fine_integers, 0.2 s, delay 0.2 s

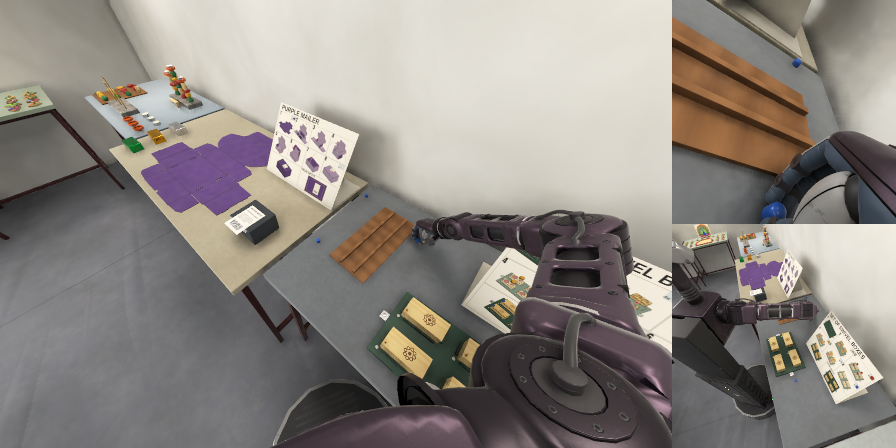R 475 -461 15, 0 0 -100, 100 -1 0, 8, tips 13 29 105, 19 50 105, 6 50 105, -8 35 50, -18 34 45. Base. Camera 124 -30 646, 62 -22 -76, -33 -94 0
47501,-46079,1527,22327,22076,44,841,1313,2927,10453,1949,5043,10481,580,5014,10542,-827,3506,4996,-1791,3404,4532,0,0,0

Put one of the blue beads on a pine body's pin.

47482,-46110,2675,22321,22081,41,0,1314,3511,10302,1949,4742,10381,560,4658,10410,-841,3530,4924,-1771,3390,4493,-2,-7,3
